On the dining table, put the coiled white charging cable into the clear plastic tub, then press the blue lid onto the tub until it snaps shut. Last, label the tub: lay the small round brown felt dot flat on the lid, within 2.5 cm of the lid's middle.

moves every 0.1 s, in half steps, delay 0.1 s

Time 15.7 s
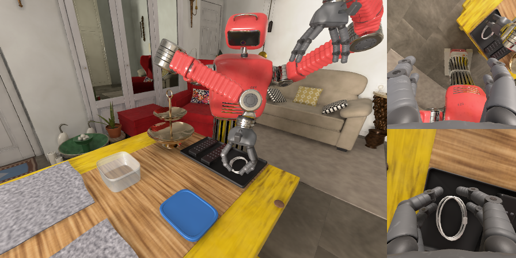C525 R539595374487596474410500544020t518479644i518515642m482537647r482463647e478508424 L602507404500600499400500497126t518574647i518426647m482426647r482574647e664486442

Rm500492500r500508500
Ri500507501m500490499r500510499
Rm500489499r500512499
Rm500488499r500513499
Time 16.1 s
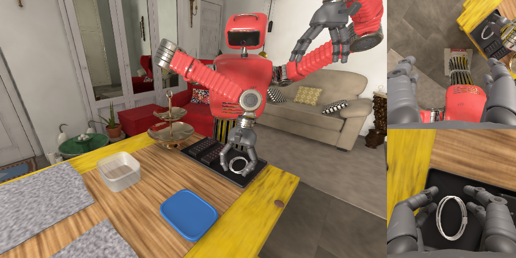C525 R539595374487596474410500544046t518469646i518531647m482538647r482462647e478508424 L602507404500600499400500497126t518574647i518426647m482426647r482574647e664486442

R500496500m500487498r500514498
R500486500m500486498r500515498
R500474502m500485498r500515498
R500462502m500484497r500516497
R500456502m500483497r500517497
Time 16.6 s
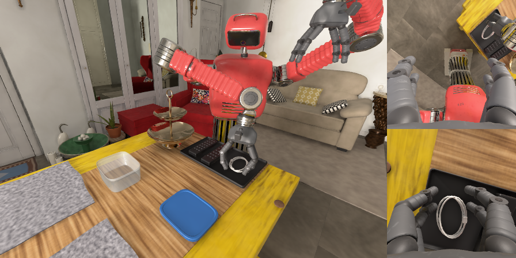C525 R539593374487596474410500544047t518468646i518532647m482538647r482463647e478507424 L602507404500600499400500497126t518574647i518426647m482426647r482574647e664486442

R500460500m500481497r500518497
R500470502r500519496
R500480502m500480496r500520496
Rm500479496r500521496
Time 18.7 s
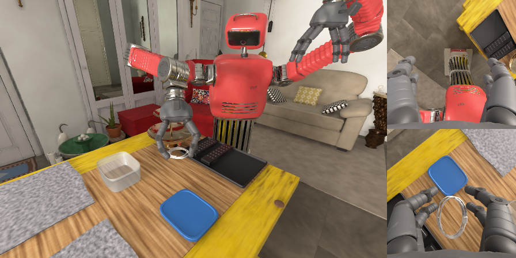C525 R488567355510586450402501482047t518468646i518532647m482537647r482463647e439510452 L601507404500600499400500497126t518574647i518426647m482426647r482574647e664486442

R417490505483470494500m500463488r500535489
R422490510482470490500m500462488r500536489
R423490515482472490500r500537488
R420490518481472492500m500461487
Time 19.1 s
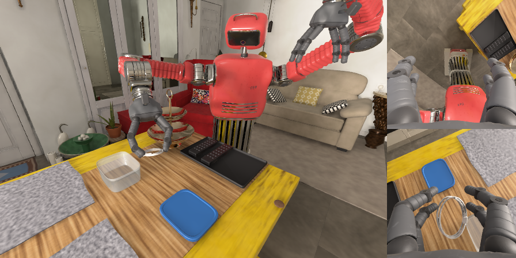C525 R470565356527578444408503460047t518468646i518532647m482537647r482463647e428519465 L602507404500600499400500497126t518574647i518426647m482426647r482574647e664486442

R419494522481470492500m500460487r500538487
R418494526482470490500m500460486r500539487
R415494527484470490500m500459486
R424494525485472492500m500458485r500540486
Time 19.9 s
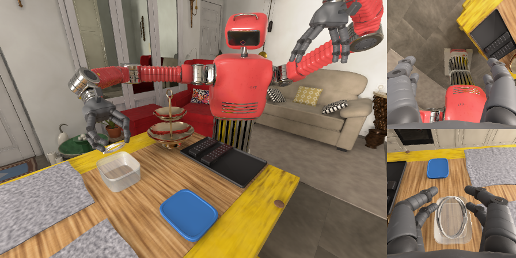C525 R442563365556560443428501430047t518468646i518532647m482537647r482463647e422530479 L601507404500600499400500497126t518574647i518426647m482426647r482574647e664486442

hold
hold
hold
R501514502500498500500
R502532500
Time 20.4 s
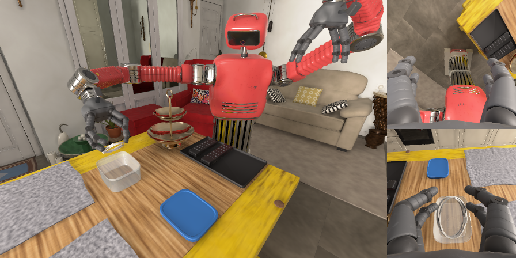C525 R442563365556560443429500430047t518468646i518532647m482537647r482463647e422531479 L602507404500600499400500497126t518574647i518426647m482426647r482574647e664486442

R500548500
R500554502
R501548502e499502496
R500538502
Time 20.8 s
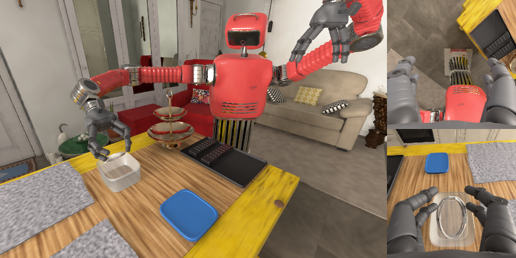C525 R442573364557560444429501429047t518468646i518532647m482537647r482463647e422533479 L602507404500600499400500497126t518574647i518426647m482426647r482574647e664486442

R500524502
R499522504t500496500i500503500m500461487r500539487
Rt500493500i500507500m500464488r500536488
Rt500490500i500510500m500468490r500532490
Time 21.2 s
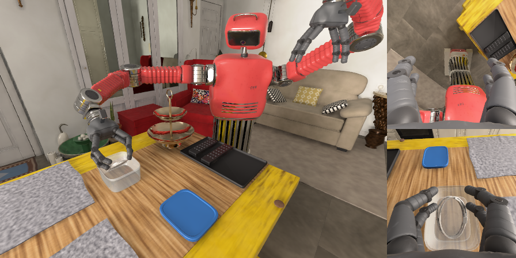C525 R442580365557560444429501429048t518468646i518532647m482537647r482463647e422533478 L601507404500600499400500497126t518574647i518426647m482426647r482574647e664486442

Rt500489500i500512500m500472492r500528492
Rm500474493r500526493
Rm500475493r500524493
Rm500477494r500523494
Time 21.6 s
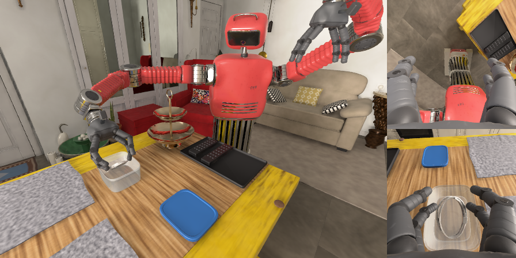C525 R442581365557560444429501429072t518456646i518544647m482537647r482463647e422533478 L602507404500600499400500497126t518574647i518426647m482426647r482574647e664486442

Rm500478494r500521494
Rm500480495r500520495
Rm500482496r500518496
Rm500483497r500517497
Rm500485497r500515497
Rm500487498r500513498
Rm500488498r500512498
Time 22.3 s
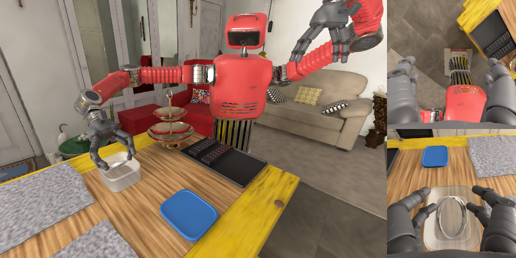C525 R442581365557560444429501429075t518455646i518546647m482537646r482462646e422533478 L602507404500600499400500497126t518574647i518426647m482426647r482574647e664486442

Rm500490498r500510498
Rm500491499r500509499
Rm500493499r500507499
Rm500494500r500506500
Rm500496500r500504500
Rm500497500r500503500
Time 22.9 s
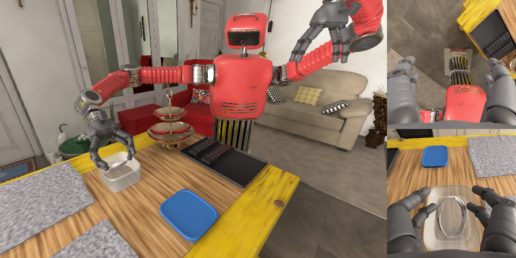C525 R442581365557560444429501429075t518455646i518546647m482538646r482462646e422533478 L602507404500600499400500497126t518574647i518426647m482426647r482574647e664486442

Rm500499500r500502500
Rm500500501r500500501
Rm500501500r500499500
Rm500502500r500498500
Rm500503500r500497500
Rm500505500r500495500
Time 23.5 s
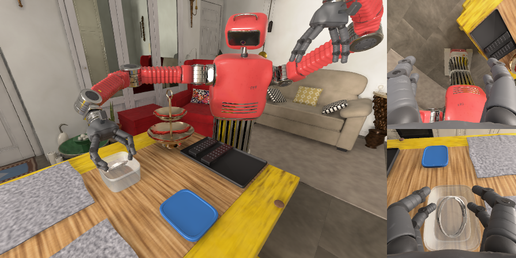C525 R442581365557560444429501429075t518455646i518546647m482540647r482460647e422533478 L602507404500600499400500497126t518574647i518426647m482426647r482574647e664486442

Rm500505500r500495500
Rm500504500r500496500
hold
hold
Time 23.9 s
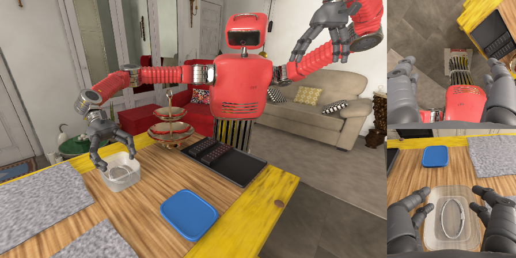C525 R442581365557560444429501429075t518455646i518546647m482545647r482455647e422533478 L602507404500600499400500497126t518574647i518426647m482426647r482574647e664486442

hold
hold
hold
hold
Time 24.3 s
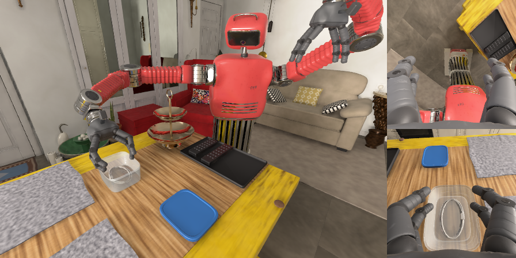C525 R442581365557560444429501429075t518455646i518546647m482545647r482455647e422533478 L602507404500600499400500497126t518574647i518426647m482426647r482574647e664486442

R502494500
hold
R500496502
hold
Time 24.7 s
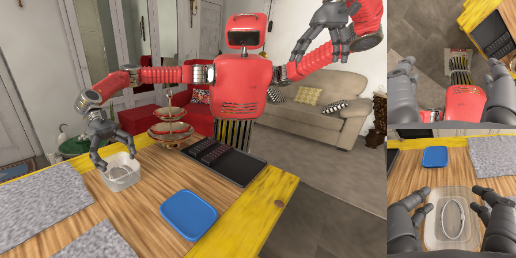C525 R442580364557560444429501429075t518455646i518546647m482545647r482455647e422533478 L602507404500600499400500497126t518574647i518426647m482426647r482574647e664486442

hold
hold
hold
Re500490498
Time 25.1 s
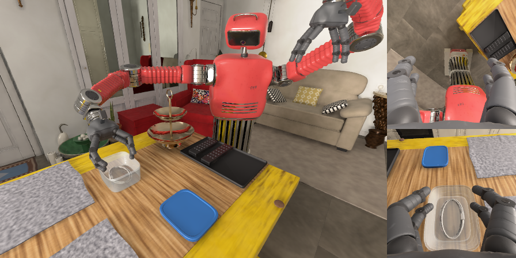C525 R442580365557560444429501429075t518455646i518546647m482545647r482455647e422533478 L602507404500600499400500497126t518574647i518426647m482426647r482574647e664486442

hold
R502494500e501482496 Le501498502
Re501484496
Re503482497 Le500500502
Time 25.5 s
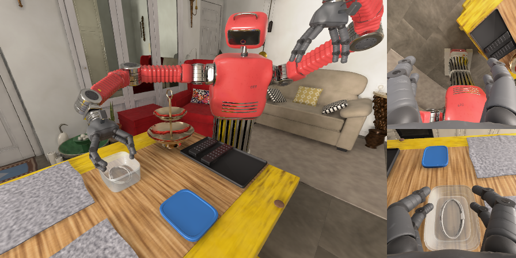C525 R442581365557560444429501430075t518454646i518546647m482545647r482455647e422531478 L602507404500600499400500497126t518574647i518426647m482426647r482574647e664485442

hold
Re503484497 Le498500500
R500498502e505480495
Re503484495
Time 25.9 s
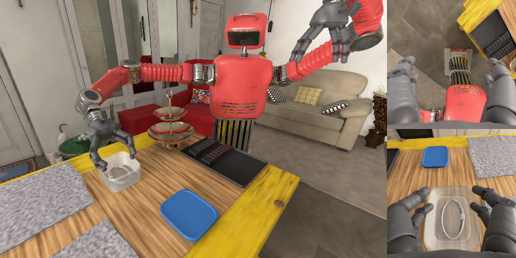C525 R442581365557560444429501429075t518454646i518546647m482545647r482455647e423527477 L602507404500600499400500497126t518574647i518426647m482426647r482574647e664485442

hold
hold
hold
hold
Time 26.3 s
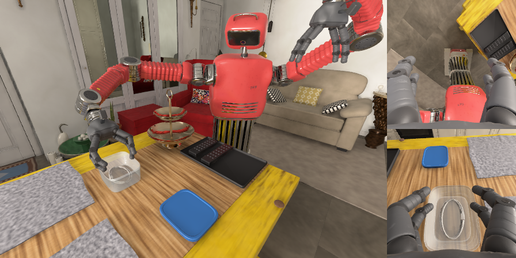C525 R442580365557560444429501429075t518454646i518546647m482545647r482455647e423525476 L601507404500600499400500497126t518574647i518426647m482426647r482574647e664485442

R500476502
R504456501501498502500t500498500i500501500m500502500r500498500e498498508
R518448494508498510500t500495500i500505500m500505500r500495500e504488493
R532458485516500518500t500492500i500508500m500508500r500492500e513472472
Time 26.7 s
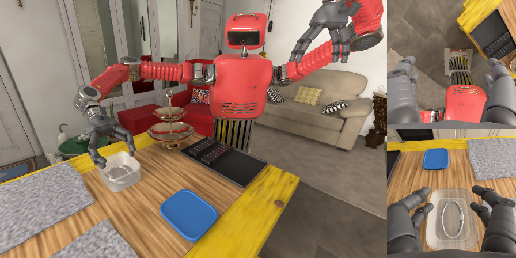C525 R442576364556561444430500429075t518454646i518546647m482546647r482454647e423525477 L602507404500600499400500497126t518574647i518426647m482426647r482574647e664485442

R552470473521500523500t500490500i500511500m500511500r500489500e523464456
R565490468523498526500t500489500i500512500m500512500r500488500e531468437
R575504462525498526500t500489500i500512500m500512500r500488500e542472428
R579508461525500526500t500490501i500512500m500512500r500488500e550476417
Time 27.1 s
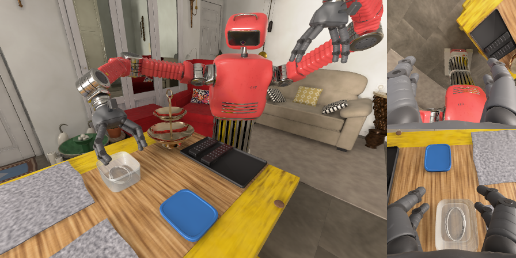C525 R452571359546576455430499428097t518443646i518556647m482556647r482444647e427519468 L602507404500600499400500497126t518574647i518426647m482426647r482574647e664485442

R581510460525500526500t500491501i500512500m500511500r500489500e559482415
R581510461523500526500t500492501i500510500m500510500r500490500e574476411 Le499504496
R581514460525498526500t500495500e587480408
R579518459525498526500t500495499m500503500r500497500e599492404
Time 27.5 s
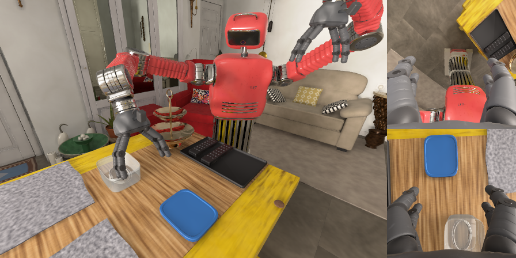C525 R469574351530591471430500428124t518431647i518571647m482571647r482429647e440514449 L601507404500600499400500497126t518574647i518426647m482426647r482574647e664485442

R577522461525500526500e609500411
R574526464523500526500
R562534471517500523500
R551542477514498518500
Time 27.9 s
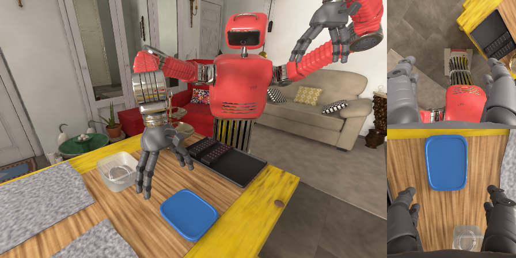C525 R485580342512599489431500428126t518426646i518574647m482574647r482426647e463513429 L602507404500600499400500497126t518574647i518426647m482426647r482574647e664486442

R528542486
R512536494501500502500
R502520500
hold
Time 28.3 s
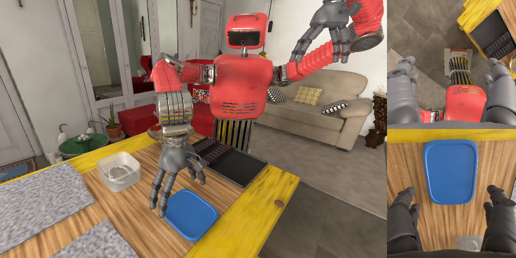C525 R492589339504600497431500427126t518426646i518574647m482574647r482426647e476520421 L602507404500600499400500497126t518574647i518426647m482426647r482574647e664486442

hold
hold
hold
hold
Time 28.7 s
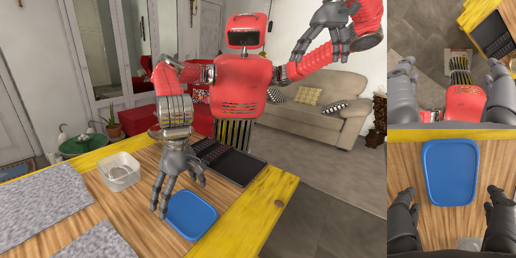C525 R492590339504600496431500427126t518426646i518574647m482574647r482426647e476520421 L602507404500600499400500497126t518574647i518426647m482426647r482574647e664486442

hold
Re509488498
Re512480501
Re515480499
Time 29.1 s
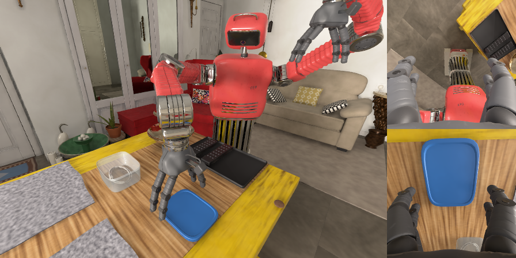C525 R492591339504600496431500427126t518426646i518574647m482574647r482426647e477519421 L601507404500600499400500497126t518574647i518426647m482426647r482574647e664486442

Re517482498
hold
Re513488499
hold
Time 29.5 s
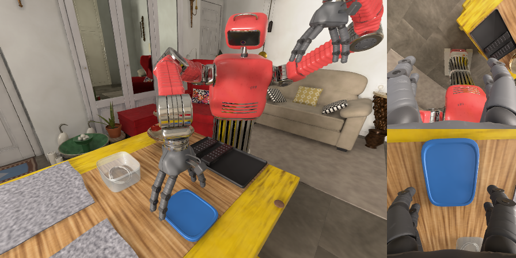C525 R492590339504600496431500427126t518426646i518574647m482574647r482426647e480516421 L602507404500600499400500497126t518574647i518426647m482426647r482574647e664486442

hold
hold
R502506500
R502514500
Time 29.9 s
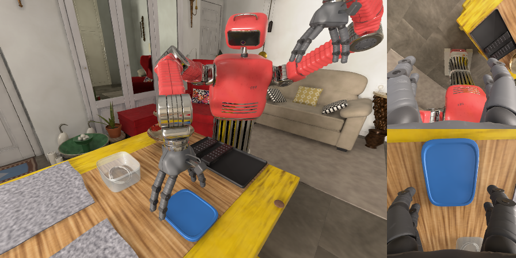C525 R492590339504600496431500427126t518426646i518574647m482574647r482426647e481514421 L602507404500600499400500497126t518574647i518426647m482426647r482574647e664486442

R502512500
R500502502
hold
hold
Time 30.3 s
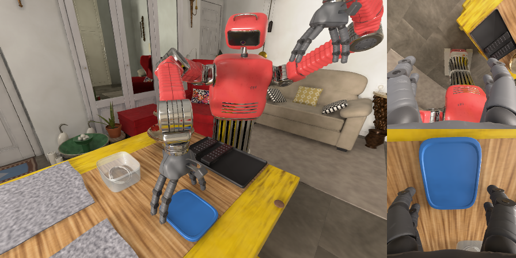C525 R492593339504600496431500427126t518426646i518574647m482574647r482426647e481516421 L602507404500600499400500497126t518574647i518426647m482426647r482574647e664486442

hold
hold
R500508500e496514499
R500518500e495524495
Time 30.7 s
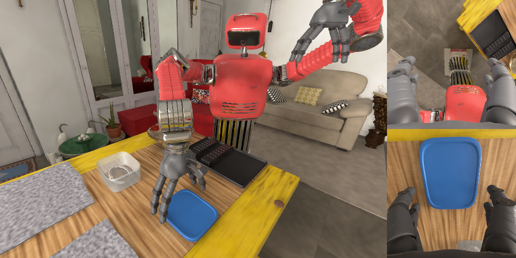C525 R492593339504600496431500427126t518426646i518574647m482574647r482426647e481516421 L602507404500600499400500497126t518574647i518426647m482426647r482574647e664486442

R500522502e495522497
R500516502e497516495
R499510504
R500502502
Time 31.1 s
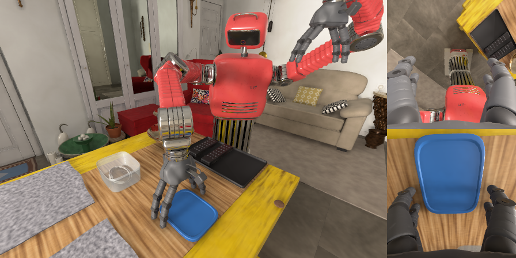C525 R492597338504600496431500427126t518426646i518574647m482574647r482426647e480520420 L602507404500600499400500497126t518574647i518426647m482426647r482574647e664486442

hold
Rt500503500i500499500m500498500r500502500
Rt500506500i500495500m500495500r500505500
Rt500509500i500492500m500491500r500509500
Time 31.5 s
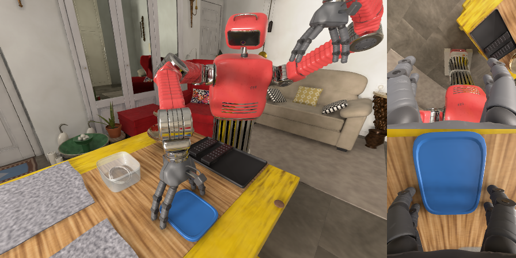C525 R492598338504600496431500427126t518426646i518574647m482574647r482426647e480520420 L602507404500600499400500497126t518574647i518426647m482426647r482574647e664486442

Rt500510500i500490500m500490500r500511500
Rt500510500i500490500m500489500r500511500
Rt500501501i500497501m500497501r500504501
Rt500511504i500479504m500483504r500517504
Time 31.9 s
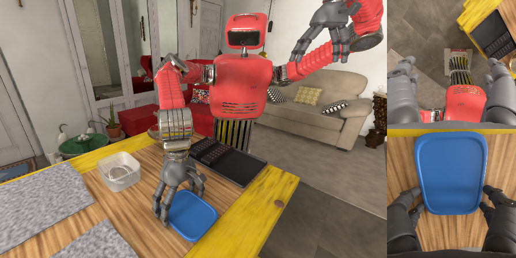C525 R492598338504600496431500427113t518436646i518565647m482563647r482437647e480520420 L602507404500600499400500497126t518574647i518426647m482426647r482574647e664486442

Rt500523504i500461503m500466503r500533503
Rt500530502i500454500m500457500r500541500
Rt500531501m500461498
hold
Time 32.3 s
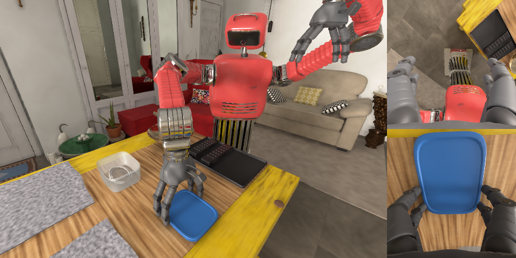C525 R492597338504600496431500427110t518436648i518562648m482558649r482441649e480520420 L602507404500600499400500497126t518574647i518426647m482426647r482574647e664486442

Rt500530501
Ri500455499m500462499
R501500502
R501490502502502500500
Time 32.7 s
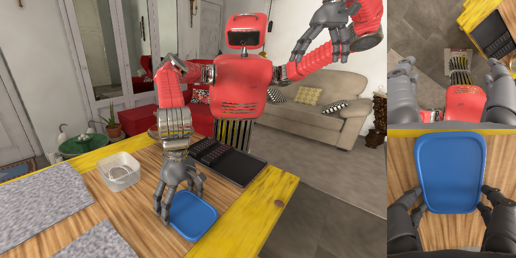C525 R492597338504600496432500427109t519437648i518562648m482558649r482441649e480520420 L602507404500600499400500497126t518574647i518426647m482426647r482574647e664486442

R500476500e498504501
R500466502t500522501i500459499m500463498r500541499e491500504
R498460501t500487498i500516497m500515497r500487497e488494506
R500456500t500485497i500529498m500527498r500474498e495492505
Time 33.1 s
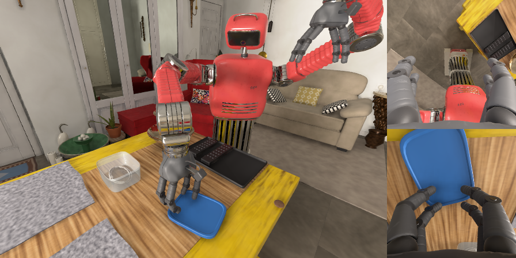C525 R492594338504600497431501428040t519465649i518522648m482523649r482476648e479520420 L602507404500600499400500497126t518574647i518426647m482426647r482574647e664486442

R500470502t500484497i500531498m500530498r500470498
Rt500489499i500520499m500521499r500480499
Rt500492500i500512500r500488500
hold
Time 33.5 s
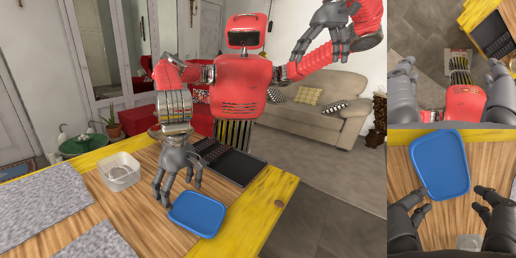C525 R492587338504600497431501428088t519447647i518552647m482551647r482448647e478519421 L602507404500600499400500497126t518574647i518426647m482426647r482574647e664486442

hold
hold
R500496498493498503500t500501500i500499500m500499500r500501500
R499492494485496503500t500497500i500502500m500503500r500497500
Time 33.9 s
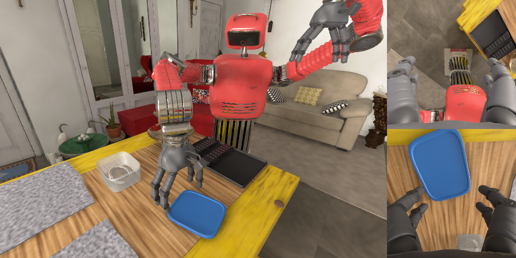C525 R492588338504600497431501428099t519443647i518558647m482557647r482443647e478519421 L602507404500600499400500497126t518574647i518426647m482426647r482574647e664486442

R500488490478494505500t500494500i500506500m500506500r500494500e460488519
R499488485472492506500t500490500i500510500m500510500r500490500
R502490482468490507500t500489499i500511499m500511499r500489499
R502490482468490507500t500490500i500511500m500511500r500489500
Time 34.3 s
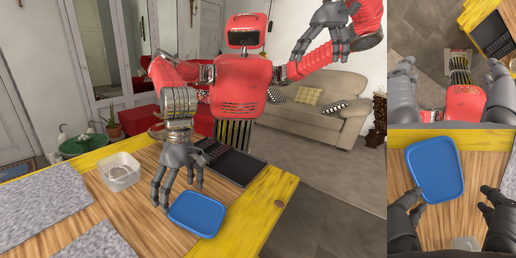C525 R492586335500598482434487426109t519437647i518563647m482563647r482437647e471516425 L601507404500600499400500497126t518574647i518426647m482426647r482574647e664485442

R502488482468490507500t500493500i500508500m500508500r500492500e460496523
R500488484468490507500m500504500r500496500
R500492490474492504500
R504494493481494504500e481502510
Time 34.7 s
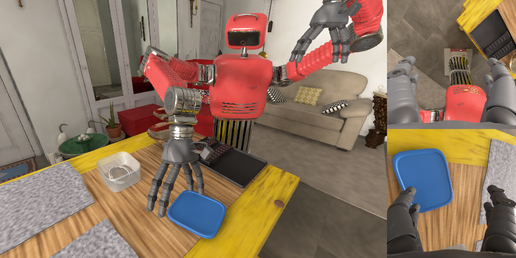C525 R492585330497591459441465427126t519426647i518574647m482574647r482426647e463514429 L601507404500600500400500497126t518574647i518426647m482426647r482574647e664486442

R501504496487496503500e485514505
R499512498
R498516500
R499512504
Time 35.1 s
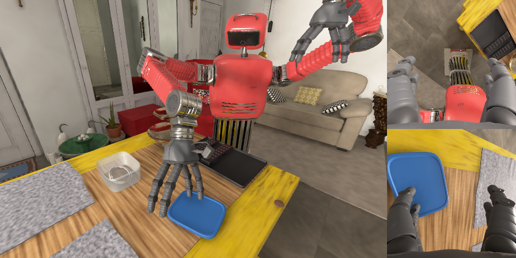C525 R492586329497587450444457429126t519426647i518574647m482574647r482426647e460515431 L601507404500600499400500497126t518574647i518426647m482426647r482574647e664486442

R492508519506500499500
R480512532510500500500
R472512541515500499500
R468514548516500500500r500496499
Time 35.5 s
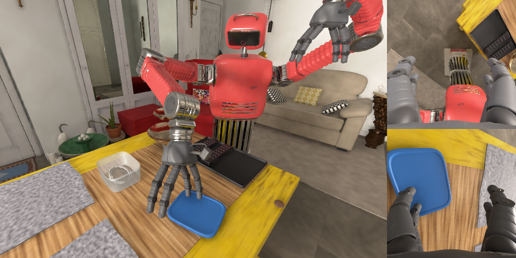C525 R491587332498588453444460428126t519426647i518574647m482574647r482429648e458516432 L602507404500600499400500497126t518574647i518426647m482426647r482574647e664486442

R470514548514500501500r500495498
R470512548514500501500r500495498
R473504545515500499500r500499499
R473502545516500500500
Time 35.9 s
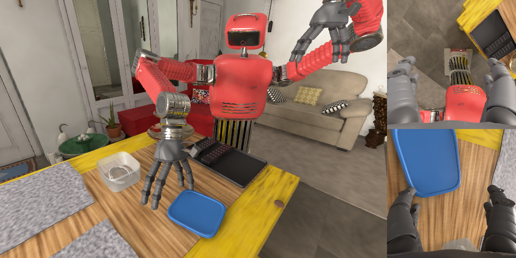C525 R485590342498593463444469424126t519426647i518574647m482574647r482425646e452516436 L602507404500600500400500497126t518574647i518426647m482426647r482574647e664486442

R476504542515500499500
R480502534510500500500
R489486522508500500500r500501501
R502472511506498499500
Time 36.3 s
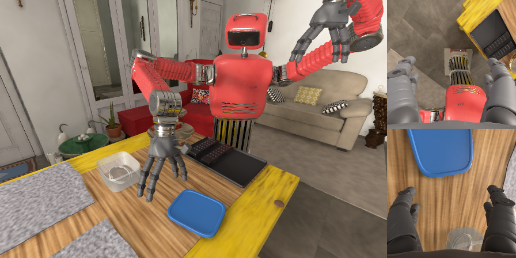C525 R479592351498596473444476421126t519426647i518574647m482574647r482425646e448516440 L602507404500600499400500497126t518574647i518426647m482426647r482574647e664486442

R520480511512494501500
R533496518520492501500
R542506524527490500500
R543508527529490501500
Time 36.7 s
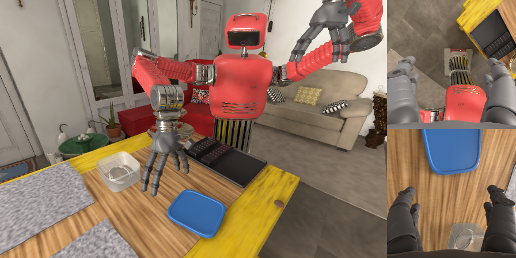C525 R483589354499598482446484417126t519426647i518574647m482574647r482426647e450515438 L602507404500600499400500497126t518574647i518426647m482426647r482574647e664486442

R534504520522492501500
R525502514515494499500
R513500507506496499500
hold
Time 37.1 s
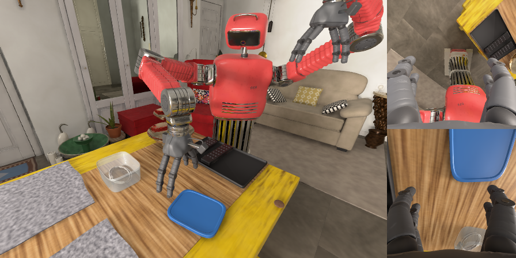C525 R491591358500600499452499412126t519426647i518574647m482574647r482426647e457516433 L602507404500600499400500497126t518574647i518426647m482426647r482574647e664486442

hold
R504496493497504495500
R511494480494506490500
R518494467490510483500
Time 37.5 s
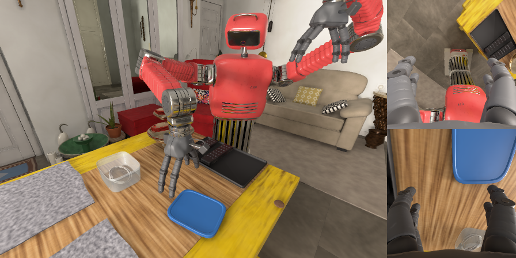C525 R491591358501600499452499412126t519426647i518574647m482574647r482426647e457516432 L602507404500600499400500497126t518574647i518426647m482426647r482574647e664486442

R524494458484512480500e503508495
R526494453483514477500
R527492453483514475500
R528494451481516475500
